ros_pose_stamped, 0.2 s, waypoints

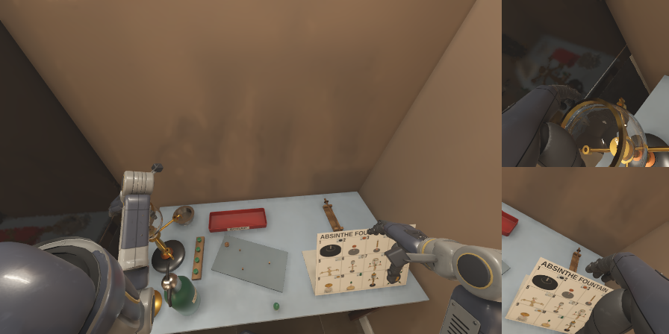R 402 -232 476, 0 0 -100, 98 20 0, 96, tips 15 -12 123, 21 106 124, 4 106 125, -13 107 122, -28 104 102. L 347 528 384, 0 0 -100, 3 -100 0, 96, tips 15 21 118, 21 -115 119, 4 -115 120, -12 -116 117, -28 -110 98. Base. Head 18 43. Camera 111 26 960, 70 22 -68, 30 -95 0
right_pose: {position: {x: 0.4018, y: -0.2322, z: 0.4763}, orientation: {x: 0.633, y: 0.774, z: 0.000, w: 0.000}}
right_gripper: {position: 0.0960}
right_thumb: {thumb_x: 0.0150, thumb_y: -0.0120, thumb_z: 0.1231}
right_index: {index_x: 0.0211, index_y: 0.1057, index_z: 0.1242}
right_middle: {middle_x: 0.0040, middle_y: 0.1064, middle_z: 0.1253}
right_ring: {ring_x: -0.0125, ring_y: 0.1067, ring_z: 0.1216}
right_little: {little_x: -0.0281, little_y: 0.1044, little_z: 0.1022}
left_pose: {position: {x: 0.3472, y: 0.5281, z: 0.3842}, orientation: {x: -1.000, y: -0.016, z: 0.001, w: 0.001}}
left_gripper: {position: 0.0960}
left_thumb: {thumb_x: 0.0151, thumb_y: 0.0213, thumb_z: 0.1176}
left_index: {index_x: 0.0212, index_y: -0.1151, index_z: 0.1191}
left_middle: {middle_x: 0.0038, middle_y: -0.1154, middle_z: 0.1201}
left_ring: {ring_x: -0.0121, ring_y: -0.1159, ring_z: 0.1167}
left_little: {little_x: -0.0276, little_y: -0.1105, little_z: 0.0979}
base: {forward: 0.0000, left: 0.0000, turn_left: 0.000}
head: {pan: 0.308, tilt: 0.746}

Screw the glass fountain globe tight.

right_pose: {position: {x: 0.4025, y: -0.2320, z: 0.4761}, orientation: {x: 0.633, y: 0.774, z: -0.001, w: 0.000}}
right_index: {index_x: 0.0211, index_y: 0.1056, index_z: 0.1242}
right_ring: {ring_x: -0.0126, ring_y: 0.1067, ring_z: 0.1216}
left_pose: {position: {x: 0.3484, y: 0.5286, z: 0.3825}, orientation: {x: -1.000, y: -0.015, z: 0.002, w: 0.001}}
left_thumb: {thumb_x: 0.0149, thumb_y: 0.0215, thumb_z: 0.1176}
left_index: {index_x: 0.0210, index_y: -0.1153, index_z: 0.1187}
left_middle: {middle_x: 0.0038, middle_y: -0.1159, middle_z: 0.1196}
left_ring: {ring_x: -0.0120, ring_y: -0.1156, ring_z: 0.1167}
left_little: {little_x: -0.0280, little_y: -0.1119, little_z: 0.0971}
base: {forward: 0.0000, left: -0.0001, turn_left: 0.000}
